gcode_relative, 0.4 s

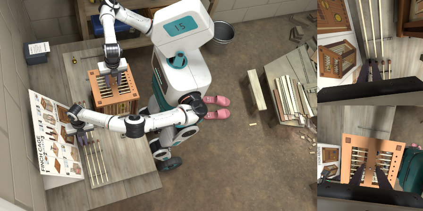R 367 -50 1110, 0 0 -100, -100 1 0, 44. L 576 135 893, 0 20 -98, -100 1 0, 11. Base. Camera 542 706 2328, -26 -41 -87, -94 32 12

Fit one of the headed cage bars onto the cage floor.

T1 G91 G1 X4.7 Y-1.0 Z18.9
T2 G91 G1 X-0.5 Y0.3 Z20.2 A-0.6 B0.1 C0.0 S0.0
